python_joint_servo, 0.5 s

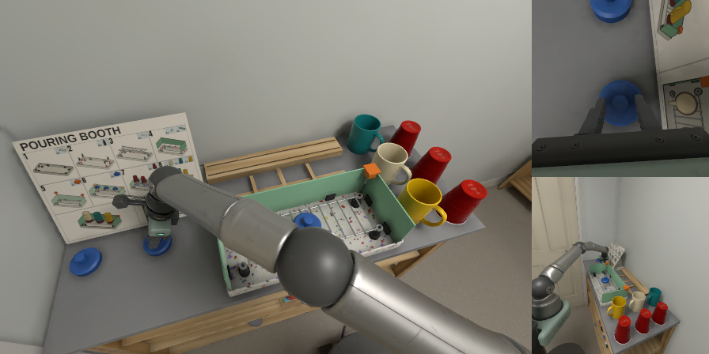R joints 3 64 -20 50 45 56 113, 809 -75 46, 35 26 -90, 59 -81 0, 42. Torso joints 520. Base. Camera 412 101 682, 22 -58 -78, -94 -35 -1
arm.servo_j([0.050, 1.120, -0.349, 0.868, 0.789, 0.977, 1.966])
arm.gripper.move(0.042)
torso.move(0.520)
base.move(0.000, 0.000, 0.000)

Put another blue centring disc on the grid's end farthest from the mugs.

arm.servo_j([0.050, 1.135, -0.346, 0.862, 0.791, 0.966, 1.963])
arm.gripper.move(0.020)
